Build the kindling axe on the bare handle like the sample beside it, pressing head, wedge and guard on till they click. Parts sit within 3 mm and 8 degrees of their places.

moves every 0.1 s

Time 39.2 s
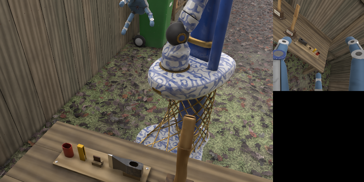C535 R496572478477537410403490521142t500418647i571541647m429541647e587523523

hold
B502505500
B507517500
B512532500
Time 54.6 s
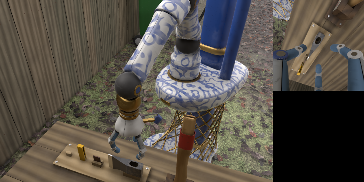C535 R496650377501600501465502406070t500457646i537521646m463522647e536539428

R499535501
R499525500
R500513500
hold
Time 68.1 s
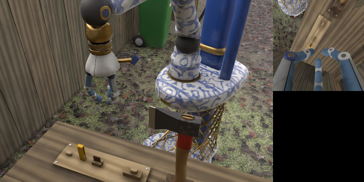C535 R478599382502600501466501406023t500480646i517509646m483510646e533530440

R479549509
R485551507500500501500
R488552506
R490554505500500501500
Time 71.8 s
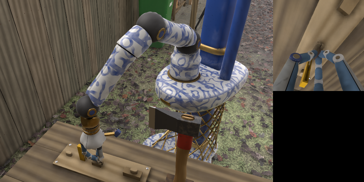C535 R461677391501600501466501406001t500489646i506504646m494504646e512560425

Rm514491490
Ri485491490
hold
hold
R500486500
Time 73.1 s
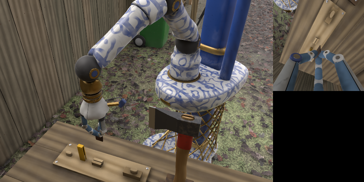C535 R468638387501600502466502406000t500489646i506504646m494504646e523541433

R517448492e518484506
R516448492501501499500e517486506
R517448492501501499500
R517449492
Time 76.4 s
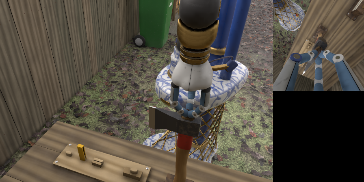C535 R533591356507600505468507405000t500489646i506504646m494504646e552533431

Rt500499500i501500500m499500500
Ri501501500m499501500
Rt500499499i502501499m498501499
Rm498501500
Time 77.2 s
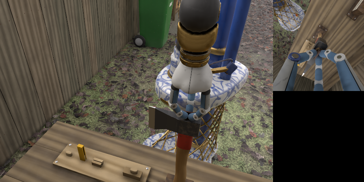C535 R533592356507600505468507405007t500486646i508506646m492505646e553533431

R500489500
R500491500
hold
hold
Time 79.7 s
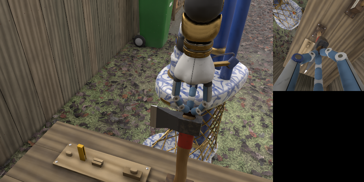C535 R534590358503600500466501406004t500491647i513504646m494503646e555529436

Rt500503499i495500499m502499499
R501515499t500503498i493500499m503499499
R501507499t500499498i495501500m499501500
R500498500t500493499i500504501m494505501
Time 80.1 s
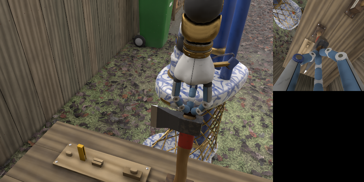C535 R534590358503600500466501406002t500492647i511504645m495503645e555529436

R499491500t500489500i506506502m489506502
R499486501t500490500i507505501m489506501
R500490500
R500496500
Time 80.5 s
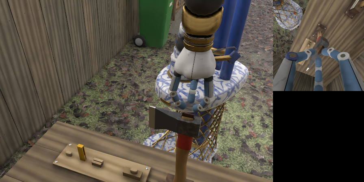C535 R534586358503600501466502406022t500481646i517509647m484509646e554529436

hold
hold
R487501505t500497500i503502500m497501500
R474502511t500491500i507505500m493504500
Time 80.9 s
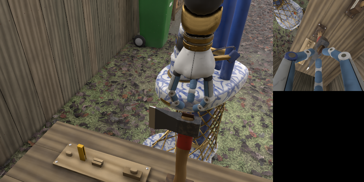C535 R532586359503600501467502406025t500480646i518510646m482510646e553529436

R461501516500500501500i507505500m493504500
R454502519
R450502521
R448502522
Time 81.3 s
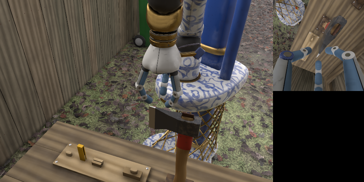C535 R516587365502600501467501406040t500472646i524514646m476514646e547527440

R448503522
R449505521501500501500
R449508521
R450511521e483507497
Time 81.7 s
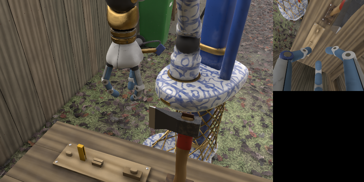C535 R491589375502600501467502406041t500471646i525515647m475514646e539528441

R451516521500501501500e483508497
R454521519
R456528518
R460533517500500501500
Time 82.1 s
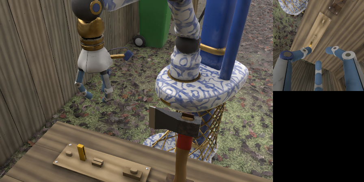C535 R471598384502600501466501406041t500471646i525515647m475514646e530533439

R464539516
R468543514
R473547512
R478549510500500501500
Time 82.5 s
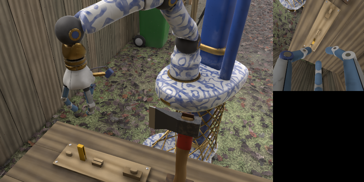C535 R457617390502600501466501406041t500471646i525515647m475514646e521539437

R482551508
R485552507
R486553506
R487552506500499501500
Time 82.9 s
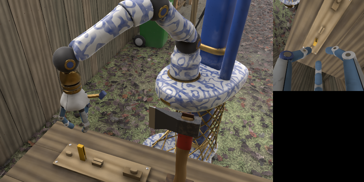C535 R451639393501600501466501406041t500471646i525515647m475514646e514547434

R488550506
R489546505e487525491
R491536504
R494525503
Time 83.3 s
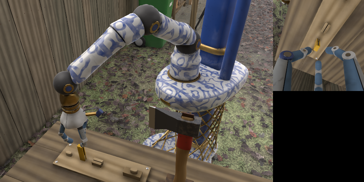C535 R446659396501600501466502406041t500471646i525515647m475514646e508557431

R497512502
hold
hold
hold
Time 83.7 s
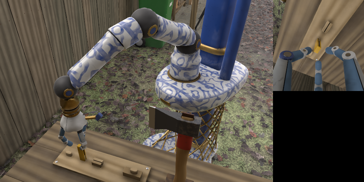C535 R445662396501600501466501406041t500471646i525515647m475514646e507559430

R500510500t500502500i498498500m502499500
R501520500499501499500t500504500i496497500m504498500
R500525500
R500523501t500509497i488493495m511493495
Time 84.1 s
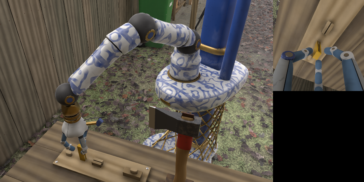C535 R445669396502600500465501406035t500475646i522513647m478513646e505563430

R500521501t500501500i499499500m501499500
R501518500t500509497i488493495m512493495
R500510500t500497502i504503503m496503503
Ri504502502
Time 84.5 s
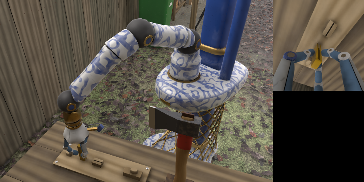C535 R445676396501600500465501406019t500481645i514508644m486508644e503567429

Rt500495502i507504503m493504503
Rt500501501i499499501m500500501
Rt500505500i496498500m504497500
Ri495497500
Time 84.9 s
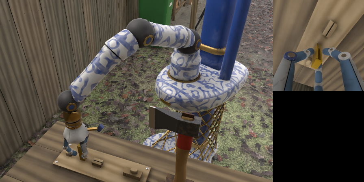C535 R445676396501600500465501406025t500480647i517510647m482510647e503567429

Rt500506500i495497500m505497500
Rt500505500i495497500m505498500
Rt500503500i495497500m505498500
Rt500507496i490494494m509494495
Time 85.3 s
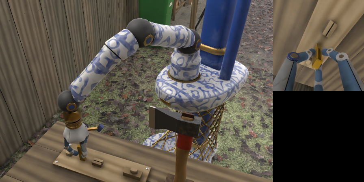C535 R445676396501600500465501406018t500483647i514509648m485509647e503567429

Rt500522487i473484479m527484480
Rt500534476i463478463m537477463
Rt500528482i473481476m530480473
Rt500528482i482481482m523481479
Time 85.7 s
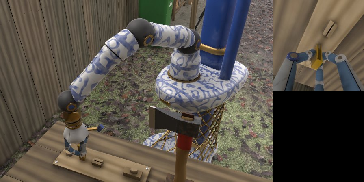C535 R445676396501600500465501406007t500484646i504508642m493508643e503567429

Ri477481478m525481477
Ri476481477m526481475
Rt500528481i476480476m527480474
Rt500529481i475480475m527480473
R500498500t500530480i474479474m528479472
R500487500i474479473m529479471
R500474500t500531479i473478472m530479470
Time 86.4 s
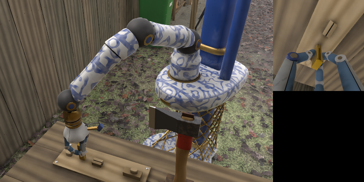C535 R445675396501600500465501406007t500485646i504508642m493508643e504565429

R501464499t500532478i472478470m530478469
R503459498t500533476i471477467m532477466
R507457497t500535474i469476464m534476462
R513456494
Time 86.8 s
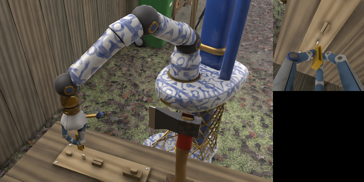C535 R447657395501600500465500406007t500485645i503508642m494508643e508555432

R521457490
R526458487501501499500e525477500
R529458486
R529458485
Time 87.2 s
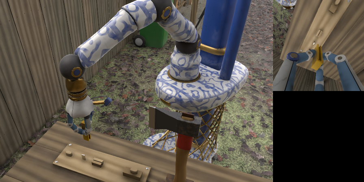C535 R455641391501600500465501406007t500485645i503509642m493508643e518545433

R529459485500500499500
R530460485
R530459485500501499500
R530459485
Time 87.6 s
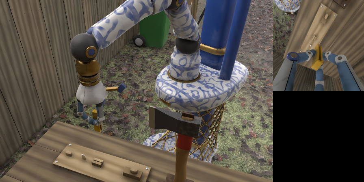C535 R470621384502600500464501407007t500485645i503509642m493508643e528537435

R530461485
R532463484501500499500
R536468482
R540474480500500499500
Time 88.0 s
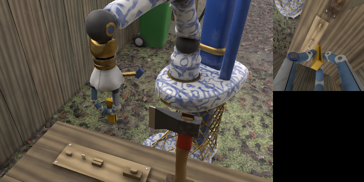C535 R484606377502600501464502407007t500485645i503509642m493508643e535532437

R541482480
R539489481
R531495484
R522498488
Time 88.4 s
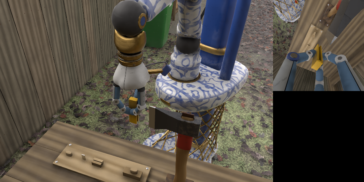C535 R500600369503600501464502407007t500485645i503509642m493508643e542531437

R512500494
hold
hold
hold
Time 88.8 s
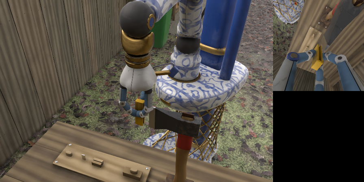C535 R503600367503600501464502407007t500485645i503509642m493508643e543531436

R505501499500498499500
R510503497500496498500
R513502496e506500498
R512501496500499499500e507499498
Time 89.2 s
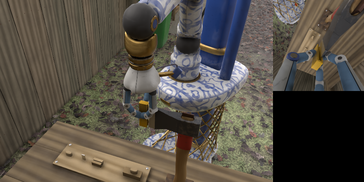C535 R506601366505600501468503405007t500485645i503509642m493508643e544531436

R512500496e506499499
R510501496
R506504497
R502509499
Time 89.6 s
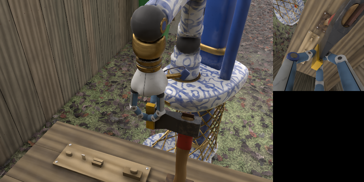C535 R510601365505600501468503405007t500485645i503509642m493508643e546531435

R500512500
R499516500500499500500
R499516500
hold
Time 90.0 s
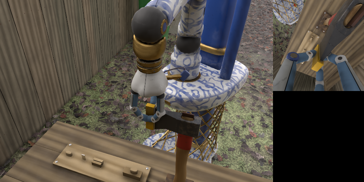C535 R510603365504600500468502405007t500486644i502509641m493509643e546530436

R499509499
R499504499
R498500500
R498496500
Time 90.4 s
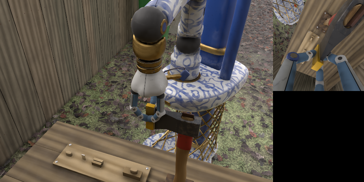C535 R510602365505600501469502405007t500486644i502509642m493509643e546530436

R498496500
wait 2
R499498500
R500499500t500527482i475481475m528480473
Rt500510495i490492493m511492493
Rt500499500i500500501m500500501
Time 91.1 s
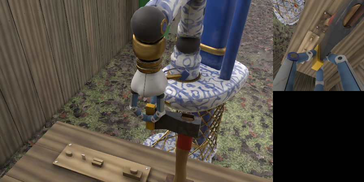C535 R510602365505600501468502405008t500485645i503509642m493509644e546530435

Rt500499500i501501500m499501500
Rt500499499i501501499m499501499
Rt500499499i502501499m499501499
Rt500498499m499501499
R500500500
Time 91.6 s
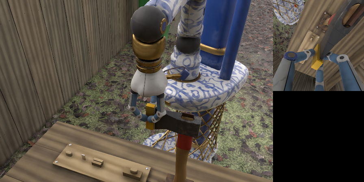C535 R510602365505600501468503405014t500482645i505511642m490511644e545530435

R500498500t500498500i503501501m498501500
R500487500t500491501i514504503m489504502
R500475501t500485502i520506504m483506503
R500470502t500480501i524508503m479508502
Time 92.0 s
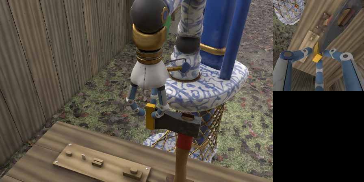C535 R510595365505600501468502405037t500470646i519515645m479515646e545530436

R501471502t500480501i523509502m479509501
R501477504495500502500m485507500
R502484506488500505500t500494500i510504500
R503486508484500507500t500498500
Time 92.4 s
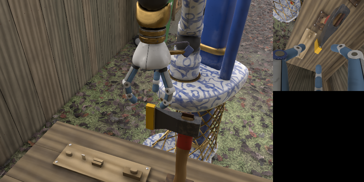C535 R510586366500599490469490406074t500454646i538522647m462522646e547525443

R504487508483500507500m498501500
R503488508483500507500
R503488509484500507500
R504488509484500508500
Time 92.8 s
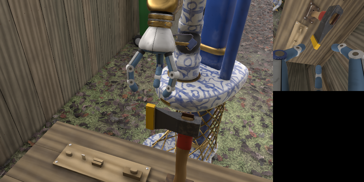C535 R512581369489593466471464411076t500454646i539523646m461523646e552516462

R504488509483500508500
R504488509483500507500
R503488509483500507500
R504489509483500507500
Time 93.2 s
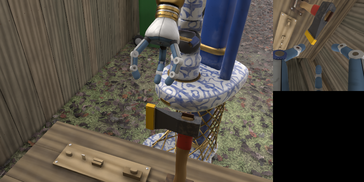C535 R513576371481582446476443422076t500454646i539523646m461523646e554513481

R504490508485500507500
R502493505491500504500
hold
R500500499499500500500
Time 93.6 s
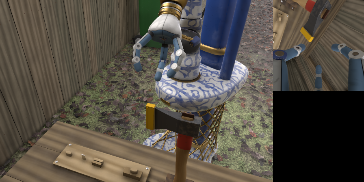C535 R514573373476572435480431431076t500454646i539523646m461523646e555513490

hold
hold
hold
hold
